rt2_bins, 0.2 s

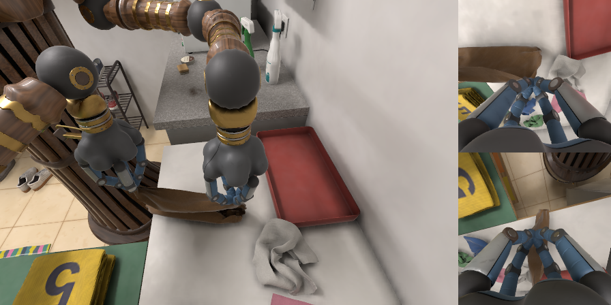R 473 -244 984, 1 -7 -100, 59 81 -5, 0, tips 0 -10 178, 11 2 179, -2 6 179, -12 -3 177. L 739 -199 984, 1 -7 -100, 59 81 -5, 5, tips 0 9 180, 7 -3 180, 1 -15 177, -7 -3 180. Base. Camera 834 -444 1419, -26 62 -74, 94 33 -5

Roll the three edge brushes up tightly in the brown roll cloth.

0 128 124 127 128 128 128 255 128 128 128 128 128 128 128 128 128 128 128 128 129 124 127 127 127 128 255 128 128 128 128 128 128 128 128 128 128 128 128 128 128 128
